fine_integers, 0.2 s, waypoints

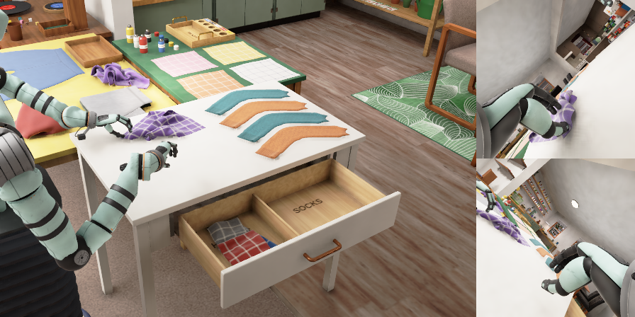R 528 -78 958, 47 33 -82, 67 47 58, 24, tips 13 21 105, 18 58 106, 3 57 105. L 523 287 873, 59 -21 -78, -73 28 -63, 24, tips 12 -21 104, 17 -58 106, 3 -57 105. Base. Camera -34 -1321 1853, 46 70 -55, 84 -54 2
52803,-7753,95769,12683,24446,7710,2381,1273,2104,10464,1783,5758,10564,318,5733,10541,52308,28705,87277,-15043,21734,-7646,2420,1159,-2090,10408,1748,-5794,10554,317,-5746,10508,0,0,0

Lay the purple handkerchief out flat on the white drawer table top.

52829,-7752,95755,12688,24447,7705,2368,1269,2030,10453,1783,5805,10544,318,5778,10550,50379,27387,86970,-14806,22085,-7689,3495,1359,-983,10510,1745,-5798,10552,346,-5699,10534,0,-15,0
